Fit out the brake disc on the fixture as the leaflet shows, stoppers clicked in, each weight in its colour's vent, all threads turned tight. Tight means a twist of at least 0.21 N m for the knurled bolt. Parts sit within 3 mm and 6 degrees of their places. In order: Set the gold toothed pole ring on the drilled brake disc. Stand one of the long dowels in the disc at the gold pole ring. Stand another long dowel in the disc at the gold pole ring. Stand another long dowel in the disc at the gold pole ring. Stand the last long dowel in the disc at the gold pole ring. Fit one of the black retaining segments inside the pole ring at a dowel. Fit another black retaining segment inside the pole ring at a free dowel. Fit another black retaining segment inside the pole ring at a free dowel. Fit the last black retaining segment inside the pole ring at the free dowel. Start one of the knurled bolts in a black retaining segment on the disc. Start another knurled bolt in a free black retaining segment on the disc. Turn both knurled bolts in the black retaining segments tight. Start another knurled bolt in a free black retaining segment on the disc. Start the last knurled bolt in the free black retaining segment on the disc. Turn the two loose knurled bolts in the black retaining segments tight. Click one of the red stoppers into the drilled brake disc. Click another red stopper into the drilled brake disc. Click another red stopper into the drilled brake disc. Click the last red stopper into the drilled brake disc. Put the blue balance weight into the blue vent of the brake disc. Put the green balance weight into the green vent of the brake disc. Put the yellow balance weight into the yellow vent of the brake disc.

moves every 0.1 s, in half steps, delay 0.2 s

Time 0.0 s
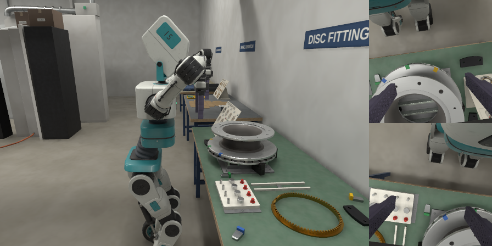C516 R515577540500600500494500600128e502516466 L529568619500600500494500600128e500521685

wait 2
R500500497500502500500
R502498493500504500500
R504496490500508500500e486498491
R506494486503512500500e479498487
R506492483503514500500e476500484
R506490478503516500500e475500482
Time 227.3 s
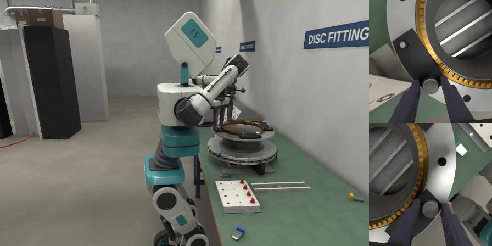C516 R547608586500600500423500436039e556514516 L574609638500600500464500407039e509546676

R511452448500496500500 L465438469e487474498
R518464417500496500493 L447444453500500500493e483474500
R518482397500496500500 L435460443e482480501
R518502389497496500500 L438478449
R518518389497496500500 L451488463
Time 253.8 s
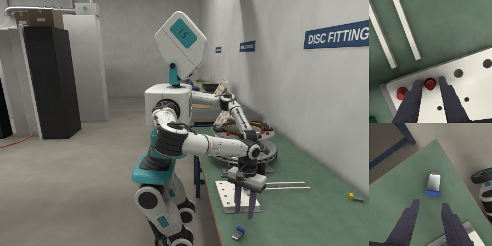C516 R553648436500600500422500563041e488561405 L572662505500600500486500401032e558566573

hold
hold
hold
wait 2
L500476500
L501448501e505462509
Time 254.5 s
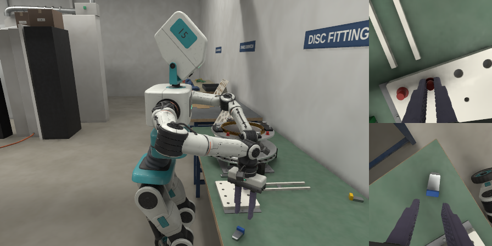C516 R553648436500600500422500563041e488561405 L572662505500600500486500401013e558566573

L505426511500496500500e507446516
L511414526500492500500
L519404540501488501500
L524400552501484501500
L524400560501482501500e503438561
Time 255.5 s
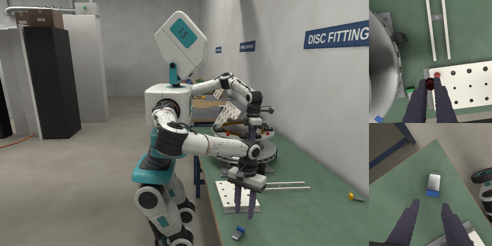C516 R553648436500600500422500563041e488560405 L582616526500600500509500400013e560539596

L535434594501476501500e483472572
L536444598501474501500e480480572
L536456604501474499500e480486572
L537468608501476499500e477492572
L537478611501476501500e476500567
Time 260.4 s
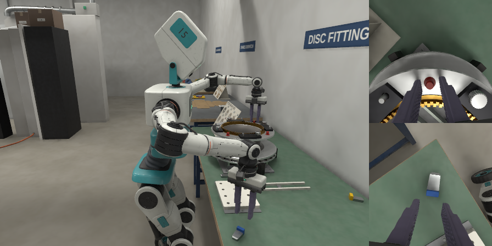C516 R553648436500600500422500563041e488560405 L615612630500600500583500444032e543543651

L483444444e498466486
L472452416e500468483
L463462397e503472480
L460472389e506472475
L459480387
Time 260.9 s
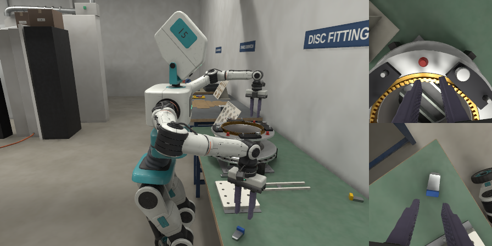C516 R553648436500600500422500563041e488560405 L610598615500600500583500444032e543535647

L456488387
L455492389e515480461
L455498389e515478455
L453504387e518482450
L453512387e521488444
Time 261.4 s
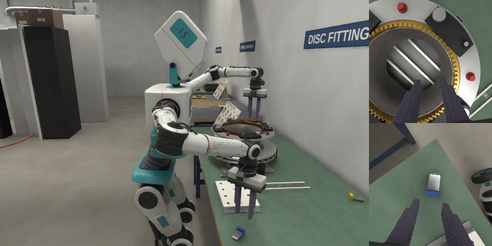C516 R553649436500600500422500563041e488560405 L599594587500600501583500444032e546530639

L453518390e521490438
L456526390e521496433
L457534391e522502427
L463548397e520510426
L468564406e522520427
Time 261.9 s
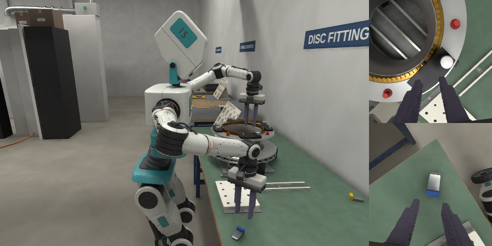C516 R553649436500600500422500563041e488560405 L585599553500600501583500444032e553526617

L472582419e521532433
L475594430e520540440
L479604443e517548445
L481610454e515554449
L481610460e512556455
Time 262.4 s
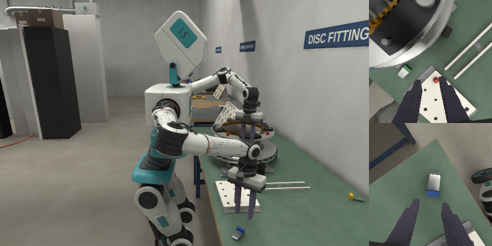C516 R553648436500600500422500563041e488560405 L577618531500600501583501444032e558533601

L484604466e508554459
L486588474e505550468
L491562481e501532475
L493536490e500520486
L497514497e500506497
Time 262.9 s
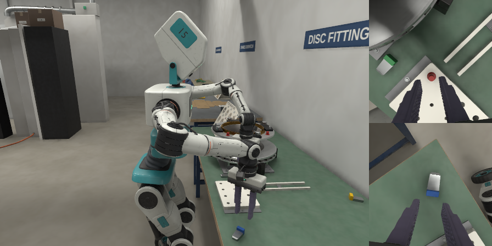C516 R553649436500600500422500563041e488560405 L572648520500600501583501444032e561550586

Le500498503
hold
hold
hold
hold
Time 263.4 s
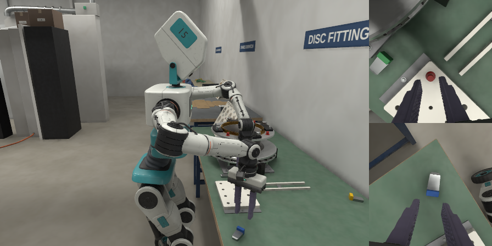C516 R553648436500600500422500563041e488560405 L571651519500600500583500444032e561551585

L503500500
hold
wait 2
L497514500
L497530500
L500536500
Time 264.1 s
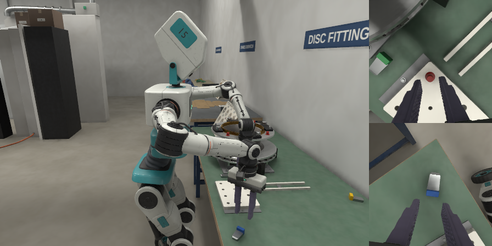C516 R553648436500600500422500563041e488560405 L572651519500600500583500444032e561551585

L500534500
L500530500
L500524500
L499514501
L500504500
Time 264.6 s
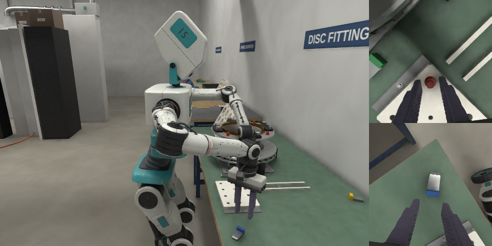C516 R553648436500600500422500563041e488560405 L572661519500600500583500444032e561557584

hold
L500500500500500500468
hold
hold
hold
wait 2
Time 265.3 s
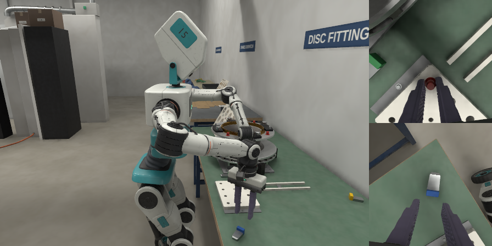C516 R553648436500600500422500563041e488560405 L571662519500600500583500444014e561558584

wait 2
L500476500
L501450501e500466511
L501430510e498448521
L500418520e498444532
L499406534e496438548
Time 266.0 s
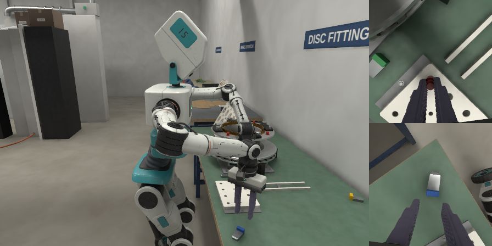C516 R553648436500600500422500563041e488560405 L572654519500600500583500444013e561554585

L499398545e493438559
L496398551e487438565
L493398554e481440565
L492400558e477444566
L489402561e473452570
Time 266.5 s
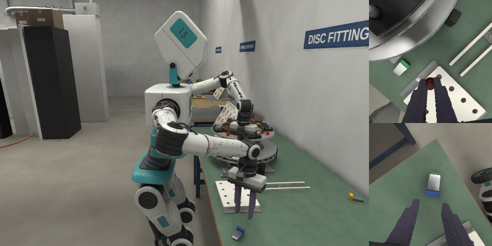C516 R553649436500600500422500563041e488560405 L571627530501600499583499444013e559537599

L486410569e469458574
L481420579501500501500e464464581
L478434590e461476590
L478450601e457488597
L479466608e451502599
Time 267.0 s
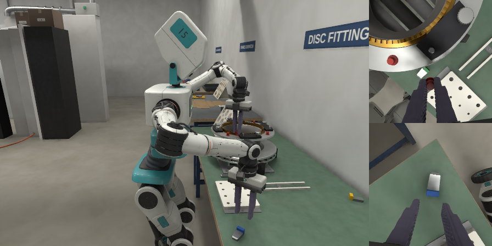C516 R553648436500600500422500563041e488560405 L566600553501600499583499444013e548522626

L479478611e447514601
L480490616e442526599
L482500617e437536596
L482510617e433546589
L483516616e429556585
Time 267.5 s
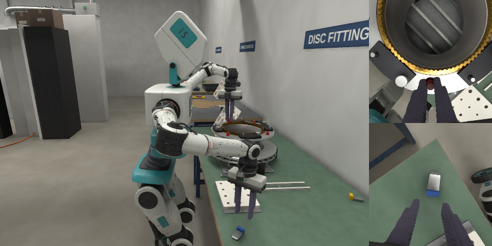C516 R553649436500600500422500563041e488560405 L561595583501600499583499444013e532528654

L483524616e426562573
L486530613
L488536606
L489538593
L491532569
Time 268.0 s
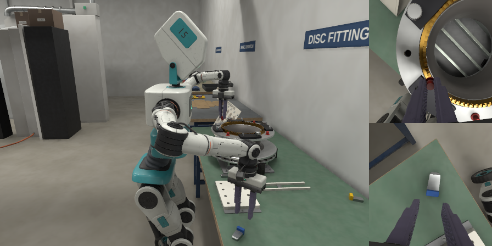C516 R553648436500600500422500563041e488560405 L556601614501600499583499444013e511546674

L495524547
L498514524
L500506508
hold
hold
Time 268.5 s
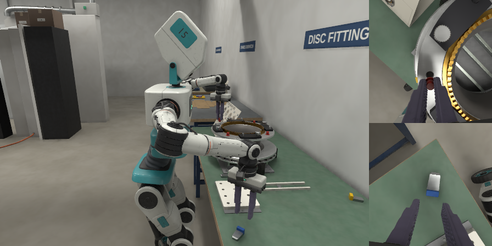C516 R553648436500600500422500563041e488560405 L555607625500600500583500444013e503555677

L504512504
L507522507
L506522506
L503516503
L500514500
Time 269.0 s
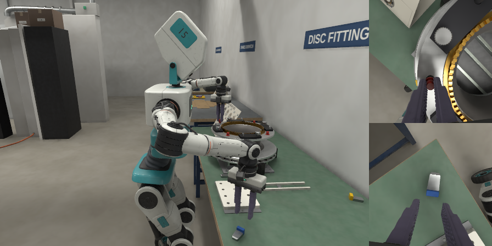C516 R553648436500600500422500563041e488560405 L556610626500600500583500444013e503556678

L500516500
L500518500
L500520500
L500526500
L500534500
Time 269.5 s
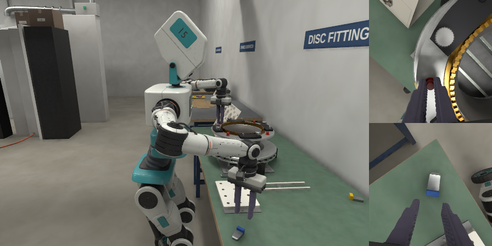C516 R553648436500600500422500563041e488560405 L556613626501600500583500444013e502557678

L500534500
hold
hold
L500520500
L500510500
L500502500
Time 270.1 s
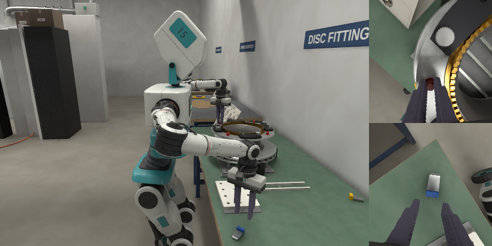C516 R553649436500600500422500563041e488560405 L556614626501600500583500444013e502557678

L500494500
L500492500
hold
hold
L500492500500500500519
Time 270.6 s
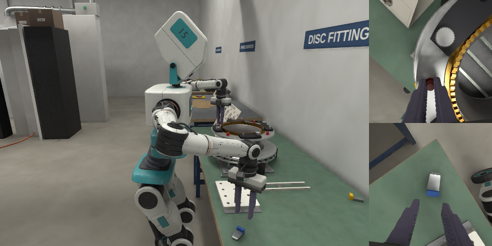C516 R553648436500600500422500563041e488561405 L556614626500600500583500444013e502557678

hold
hold
hold
hold
hold
R500502500 L500498500
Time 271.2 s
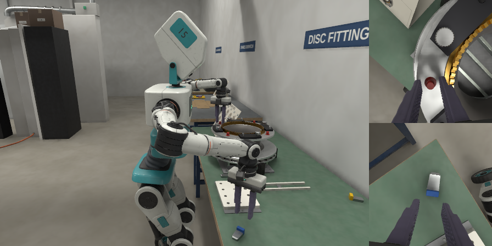C516 R553648436500600500422500563041e488560405 L556613626500600500583500444032e502557678

R497516500 L499474499
R494532500 L496450493
R493534498 L484438466
R496528498 L468436434e532448484
R499514499 L457448414
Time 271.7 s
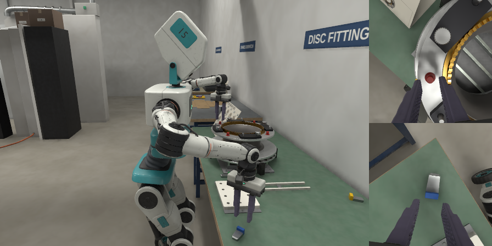C516 R552653436500600500422500563041e488561405 L555605625500600500583499444032e503555678

R499504499 L453462413
R500500500 L461474430
L476482451
L486492474
hold
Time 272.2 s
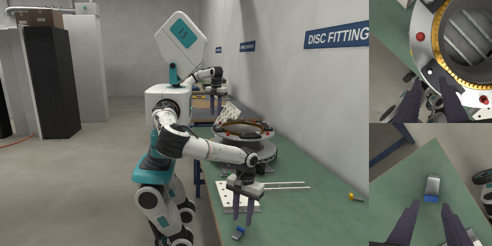C516 R552656436500600500422500563041e489562405 L544593603501600501583500444032e514539671

hold
hold
R500516500
R500532500
R500536500
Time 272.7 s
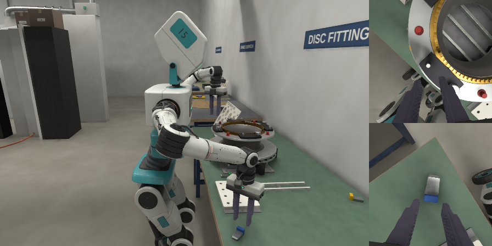C516 R552656436500600500422500563041e489562405 L543593602500600500583500444032e514538670

R499536499
R499532499
R500528500
R501516501
R500504500
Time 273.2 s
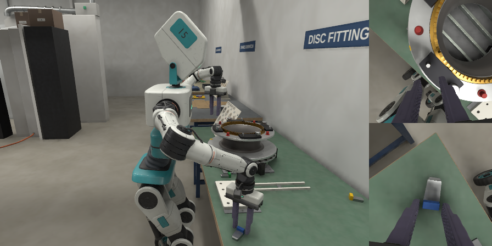C516 R552666436500600500422500563041e492563406 L544593602500600500583500444032e514539670

hold
R500500500500500500482
hold
hold
hold
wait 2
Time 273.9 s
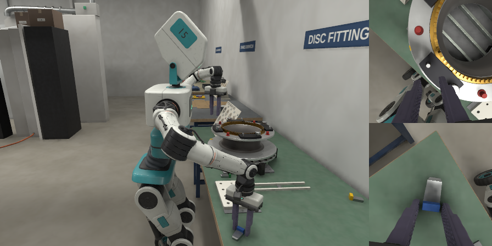C516 R552667436500600500422500563041e493564406 L544593602500600500583500444032e514539670

hold
R500500500500500500494
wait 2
R500476503500496500500
R498452513500488500500
R492446541500466500500
R488454569500442500500e513486502
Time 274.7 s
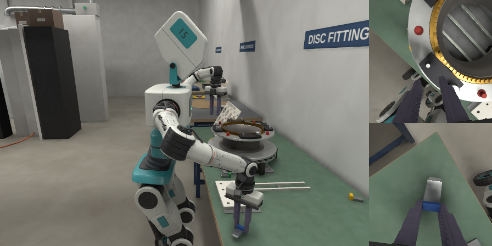C516 R552662437500600500420500560029e491563406 L544593602500600500583500444032e514539670

R488460586500430500500e531484509
R487466590500426500500e542484512
R485472592501424501500
R486476596501426501500
R486480599501426501500
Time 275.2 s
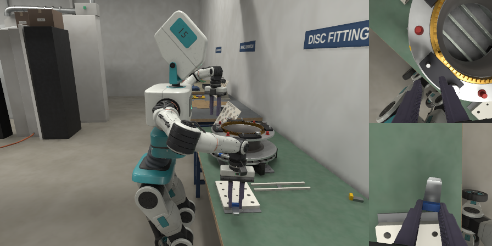C516 R548652457501600500400501505029e496560407 L543593602500600500583500444032e514538670

R488482600501426501500e582484540
R488486600500426500500e587482547
R486490602501426499500e588482560
R483496601503426500500
R483498601501426501500
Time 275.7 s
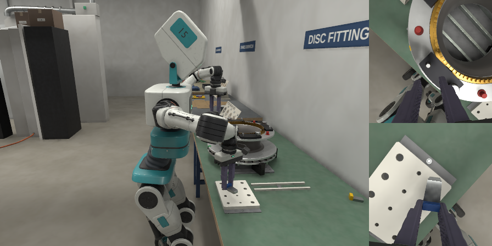C516 R544647488500600499427500432029e523555421 L544593602500600500583500444032e514538670

R483500601501426501500
R483502601503426500500
R482502603503426500500e561502599
R482504603501428499500e555498607
R483502604501426499500
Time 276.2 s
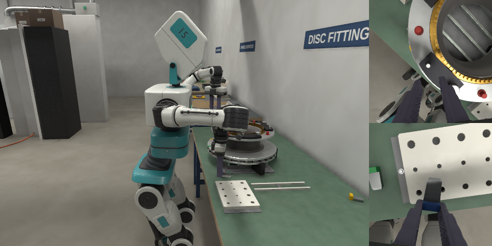C516 R539647517500600500491500400029e545555446 L544593602500600500583500444032e514538670

R483502604501426501500
R486498599501430501500
R491494589503438500500
R494494569503452500500
R496496545501468499500
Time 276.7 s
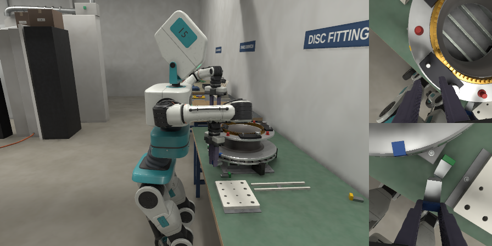C516 R535647542500600499551500414029e553556471 L544593602500600500583500444032e514538670

R499496523501484499500
hold
hold
hold
R508502503
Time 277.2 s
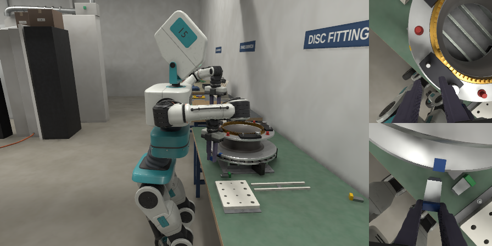C516 R535646551500600500568500427029e553557482 L544593602500600500583500444032e514538670

R515502507
R515500510
R514498512
R515500513
R518500516
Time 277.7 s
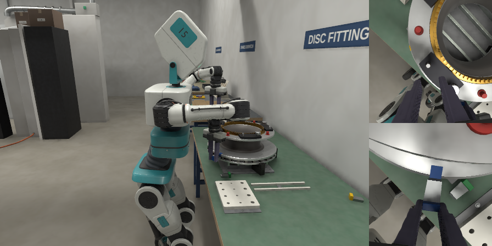C516 R538646553500600500568500427029e553557483 L544593602500600500583500444032e514538670

R522500520
R524500522
R524500522
R519498520
R511498512
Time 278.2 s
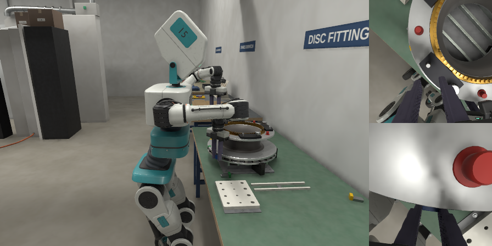C516 R544647558500600500568500427029e553558487 L544593602500600500583500444032e514538670

hold
hold
R500500500500500500512
hold
hold
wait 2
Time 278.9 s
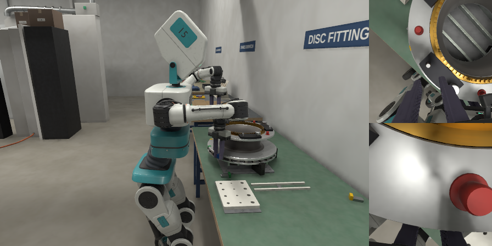C516 R545647560500600500568500427029e553559488 L544593602500600500583500444032e514538670

hold
R497498497
R483494483501498499500
R471492464503490497500
R477496444510468493500
R493504435517444486532
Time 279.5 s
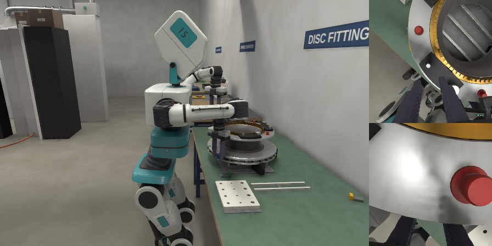C516 R544646558500600500568500427041e553558486 L544593603500600500583500444032e514538670

R518514441522432488500e484496391
R541524456524430491500e476512388
R550536474524434494500e475526407
R546544487523440495500
R535532499517454498500
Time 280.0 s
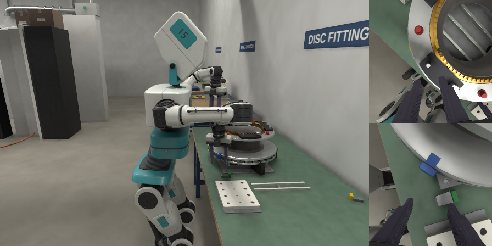C516 R545648543506598519595500470073e550557460 L543593602500600500583500444032e514539670

R525514506511468500500
R514504506506484500500 L500500500
hold
hold
hold
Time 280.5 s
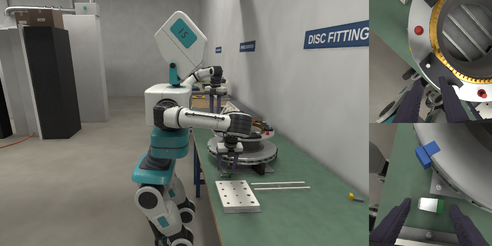C516 R554655543497594534600500508073e547563451 L544593602500600500583500444032e514538670

hold
R500516503
R500532506
R500536506
R501534507
R500532506
